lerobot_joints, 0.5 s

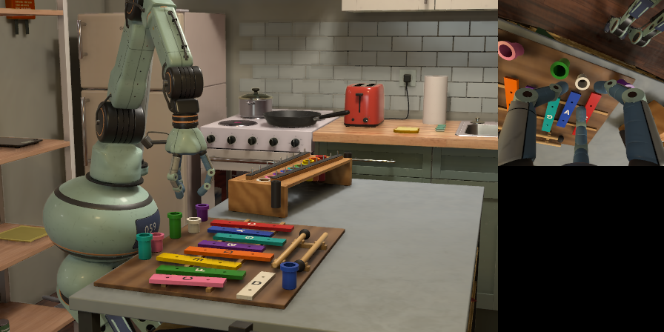R joints 44 16 107 8 52 -130, 319 -313 112, 0 1 -100, 16 99 1, 46, tips 0 -30 146, 27 16 146, -27 16 146. Torso joints 265. Base. Camera 1011 -1837 483, -33 93 -19, 94 33 -1
{"j1.pos": 44.5, "j2.pos": 16.1, "j3.pos": 106.8, "j4.pos": 8.4, "j5.pos": 51.6, "j6.pos": -129.9, "grip.pos": 32, "thumb_x.pos": 0.0, "thumb_y.pos": -30.4, "thumb_z.pos": 146.2, "index_x.pos": 26.8, "index_y.pos": 15.5, "index_z.pos": 146.3, "middle_x.pos": -26.8, "middle_y.pos": 15.9, "middle_z.pos": 146.2, "t1.pos": 265.2, "forward.pos": 0.0, "left.pos": 0.0, "turn_left.pos": 0.0}

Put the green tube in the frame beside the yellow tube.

{"j1.pos": 49.6, "j2.pos": 20.6, "j3.pos": 101.8, "j4.pos": 8.1, "j5.pos": 52.4, "j6.pos": -134.2, "grip.pos": 32, "thumb_x.pos": 0.0, "thumb_y.pos": -29.7, "thumb_z.pos": 146.1, "index_x.pos": 26.3, "index_y.pos": 15.6, "index_z.pos": 146.2, "middle_x.pos": -26.8, "middle_y.pos": 16.1, "middle_z.pos": 146.1, "t1.pos": 265.2, "forward.pos": -0.1, "left.pos": 0.0, "turn_left.pos": 0.0}
